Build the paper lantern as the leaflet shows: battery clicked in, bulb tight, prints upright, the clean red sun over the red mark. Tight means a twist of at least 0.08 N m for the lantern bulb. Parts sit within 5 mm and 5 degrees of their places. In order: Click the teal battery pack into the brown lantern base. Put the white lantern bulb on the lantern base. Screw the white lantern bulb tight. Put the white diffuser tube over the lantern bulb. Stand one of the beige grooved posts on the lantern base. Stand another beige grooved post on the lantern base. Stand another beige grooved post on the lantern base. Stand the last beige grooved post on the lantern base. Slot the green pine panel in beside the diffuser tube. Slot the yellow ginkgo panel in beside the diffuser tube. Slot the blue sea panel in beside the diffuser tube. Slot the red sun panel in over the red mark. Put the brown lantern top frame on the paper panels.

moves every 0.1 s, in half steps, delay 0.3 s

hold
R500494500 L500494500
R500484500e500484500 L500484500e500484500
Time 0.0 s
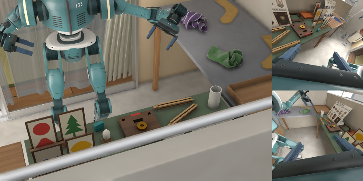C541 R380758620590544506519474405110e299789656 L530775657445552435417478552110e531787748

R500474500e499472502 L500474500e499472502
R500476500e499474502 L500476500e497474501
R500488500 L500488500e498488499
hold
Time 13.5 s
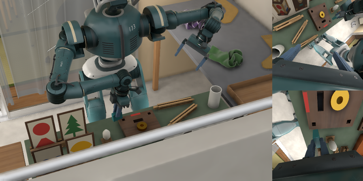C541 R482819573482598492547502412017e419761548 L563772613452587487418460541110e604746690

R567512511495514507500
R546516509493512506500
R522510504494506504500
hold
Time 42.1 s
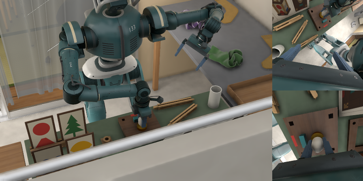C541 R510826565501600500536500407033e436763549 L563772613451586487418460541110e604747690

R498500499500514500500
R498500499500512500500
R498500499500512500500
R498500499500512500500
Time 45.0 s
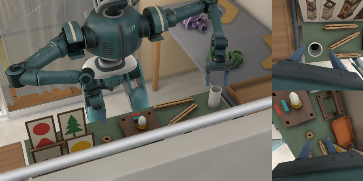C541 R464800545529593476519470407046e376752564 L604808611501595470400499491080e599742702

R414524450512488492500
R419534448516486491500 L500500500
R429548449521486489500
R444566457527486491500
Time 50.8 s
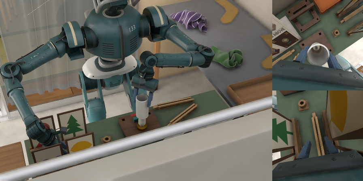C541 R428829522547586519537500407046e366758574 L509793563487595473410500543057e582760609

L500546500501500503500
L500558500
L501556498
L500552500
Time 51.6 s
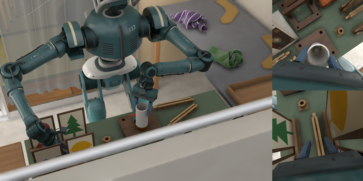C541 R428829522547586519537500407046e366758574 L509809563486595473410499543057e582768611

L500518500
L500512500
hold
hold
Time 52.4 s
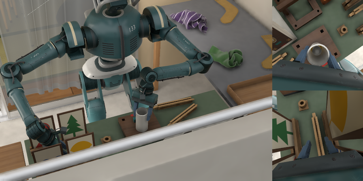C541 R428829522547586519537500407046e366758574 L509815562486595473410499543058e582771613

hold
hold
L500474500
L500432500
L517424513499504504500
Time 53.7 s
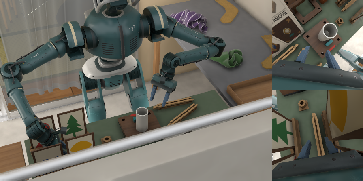C541 R428829522547586519537500407046e366758574 L530804577470590468418493557051e601767639

L584536539483512515500
L584544537480510514500
L579550535478508513500
L568554530477506510500
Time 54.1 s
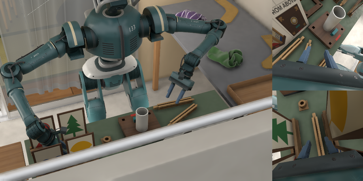C541 R428829522547586519537500407046e366758574 L549810587458582462425491565046e607761671

L555560525475506510500
L542558520477504508500
L524536511486502503500
hold
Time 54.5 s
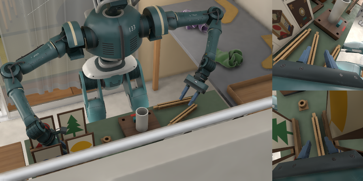C541 R428829522547586519537500407046e366758574 L565822595448571452429496570046e605753689

L498500499
hold
R500504500
R499526502499502502500
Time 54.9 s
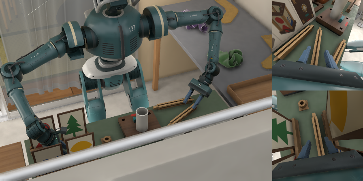C541 R428829522547586519537500407046e366758574 L569828597446565447430500571046e604753690

R496546505
R497548503500502500500
R500540500
R500522500
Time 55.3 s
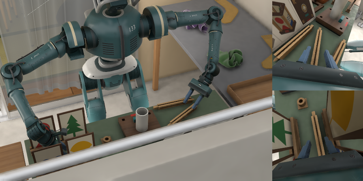C541 R428833522547587518536500407046e366758574 L569828597446565447430500572046e604753690

hold
hold
R500500500500500500460
R500500500500500500460
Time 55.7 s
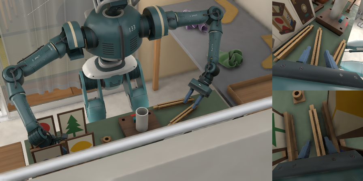C541 R427840523547586518536500407046e367761573 L569828597446565447430500572046e604753690

R500500500500500500460
R500500500500500500463
hold
hold
hold
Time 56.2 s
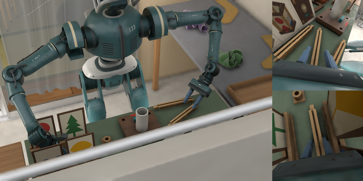C541 R427840523547586518536500407028e367761573 L569828597446565447430500572046e604753690

hold
R499454502500508506500
R500408504499516513500
R500392511499522515500
R504396519502526518500
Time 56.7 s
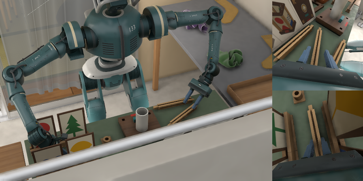C541 R427840523547586518536500407023e367761573 L569828597446565447430500572046e604753690

R507400526504528519500
R513406533505528519500
R520414538507530520500
R527428542509530521500
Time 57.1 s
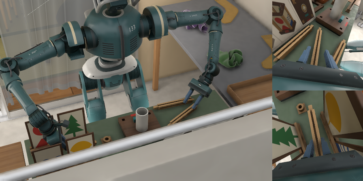C541 R427818525539592510520502402023e361754579 L569828597446565447430500572046e604753690

R535442543512528520500e518482477 Le500500500
R539454543514528520500
R546464543514528520500
R552474543516528521500
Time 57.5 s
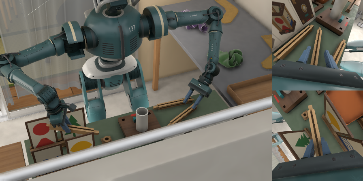C541 R431799533526596507497508400023e360750580 L569828597446565447430500572046e604753690

R555482540517528522500
R560486540517528522500
R561492541517526522500
R563498541517524522500
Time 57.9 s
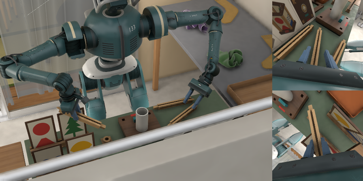C541 R441791543513598512474515405023e368747571 L569828597446565447430500572046e604753690

R563500541519524522500e576486454
R564502540520524521500e575486460
R562504539519524522500
R560506540519522522500
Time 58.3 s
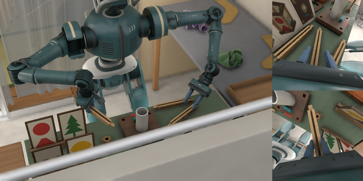C541 R454789552499597524453521414023e382745559 L569828597446565447430500572046e604753690

R558504539519520522500
R556504539521520523500
R550506536521520523500
R544508536521520523500
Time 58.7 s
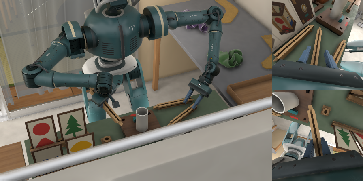C541 R468790561488591539435522428023e400743551 L569828597446565447430500572046e604753690

R538508534521518523500
R535508533521518523500
R528510528521518523500
R522514526522516526500
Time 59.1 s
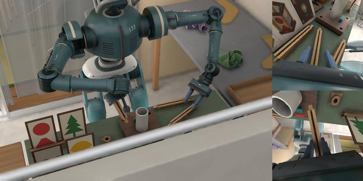C541 R479791569480581555421519442023e415745548 L569828597446565447430500572046e604753690

R516518521522516526500
R511520515520514525500
R507520509517512522500
R504516506512510518500
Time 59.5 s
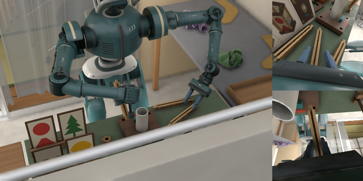C541 R486794576474566570411512456023e425750547 L569828597446565447430500572046e604753690

R501510503507506509500
R499504502
hold
hold
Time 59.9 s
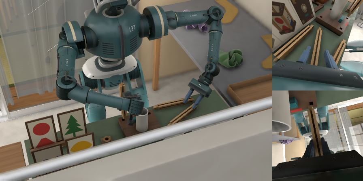C541 R487798578471551581406501465023e430756548 L569828597446565447430500572046e604753690

hold
R500502500
R498506499499500502500
R498508499499502502500
R500510500
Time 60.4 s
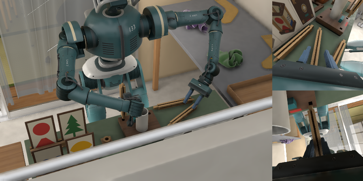C541 R487798579471550582406501466023e430756548 L569828597446565447430500572046e604753690

R500510500
R500510500
R500510500498500499500
R500510500
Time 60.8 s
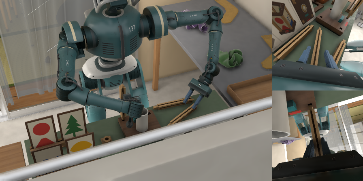C541 R487800579471550582406500467023e430757548 L569828597446565447430500572046e604753690

R500510500
R500510500
R500510500
R500510500
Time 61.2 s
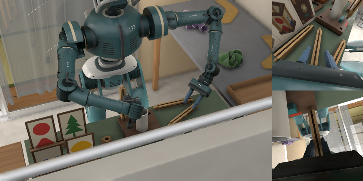C541 R487803579471550581406500467023e430758548 L569828597446565447430500572046e604753690

R500510500
R501510498
R501510498
R500510500
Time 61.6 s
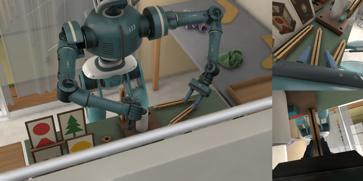C541 R487805579471551581406500467023e430759548 L569828597446565447430500572046e604753690

R500508500
hold
hold
R500500500
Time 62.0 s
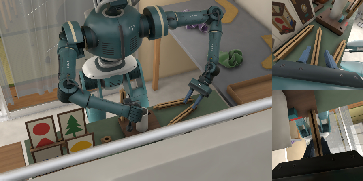C541 R487807579471550581406500467023e431760548 L569828597446565447430500572046e604753690

hold
hold
hold
R500500500500500500519
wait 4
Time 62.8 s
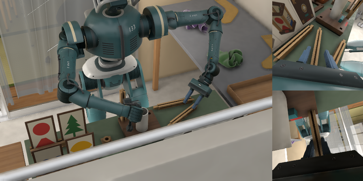C541 R487807579471550581406500467025e431760548 L569828597446565447430500572046e604753690

hold
R504490491497502501500
R510468468495506502500
R513454454490510505500
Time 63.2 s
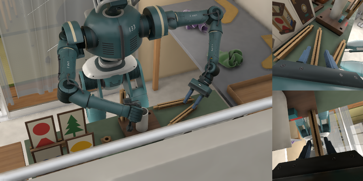C541 R487807579471550581406500467042e431760548 L569828597446565447430500572046e604753690

R507462460482518508500
R498472471475524510490
R488478476472526511500
R479480477475524510500
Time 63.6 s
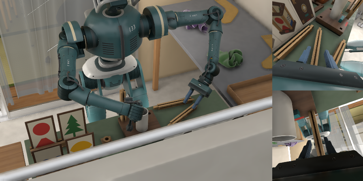C541 R489800572475555580404495473042e432756548 L569828597446565447430500572046e604753690

R472482478475524510500
R465484480474526511500
R458486482474526511500
R453486484475526510500
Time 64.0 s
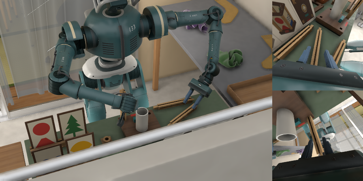C541 R486795566485569571401485494032e423747547 L569828597446565447430500572046e604753690

R448488484475524510500
R444490485474524511500
R439490485474526511500
R439490487477526510500
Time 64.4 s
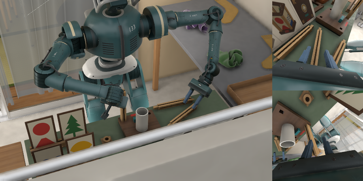C541 R476792562492581558404478517032e410740549 L569828597446565447430500572046e604753690

R437492486476524512500
R437494486474524511500
R439494487474524511500
R439494487476526512500e448488536
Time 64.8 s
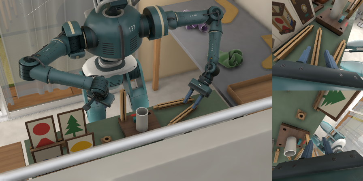C541 R463790559495590543412476540032e394735554 L569828597446565447430500572046e604753690

R442496489476526512500
R444496489476526512500
R446498490476524512500
R450498490476524512500
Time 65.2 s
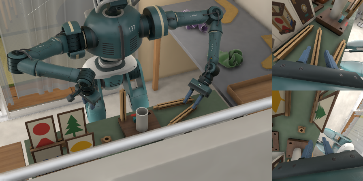C541 R449789556494597525424479561032e381732562 L569828597446565447430500572046e604753690

R455498489476526512500
R459500491474526511500
R462500492473526513500
R469500490475526514500
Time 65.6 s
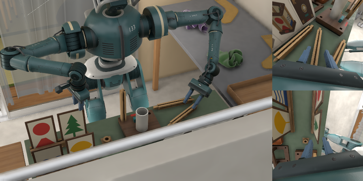C541 R438788553489599508439486578032e372733569 L569828597446565447430500572046e604753690

R478500491475524514500
R485500494479520511500
R493498497490512505500
hold
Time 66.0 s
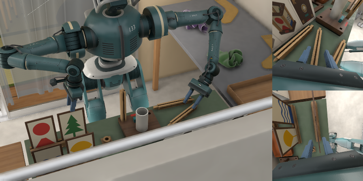C541 R430788551479598492456498590032e368734573 L569828597446565447430500572046e604753690

hold
L501524498
L501546496500498500500
R502502501 L501550498
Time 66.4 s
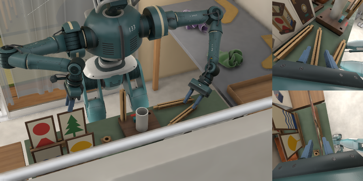C541 R429788550476596486463504593032e368734573 L569828597446565447430500572046e604753690

L502540501
L500524500
L500508500
hold
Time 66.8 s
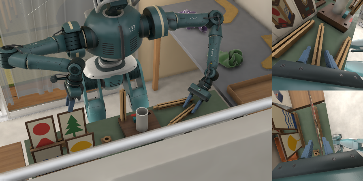C541 R429788551476596487463504593032e368734573 L569837596446565446430500571046e605757687

L500500500500500500460
L500500500500500500460
L500500500500500500460
L500500500500500500463
hold
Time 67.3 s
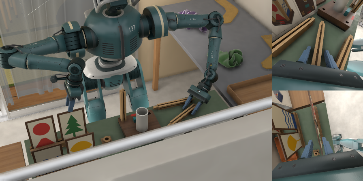C541 R429788551476596487463504593032e368734573 L569839597446565446430500571046e605758686

hold
hold
hold
L498468499507492505500
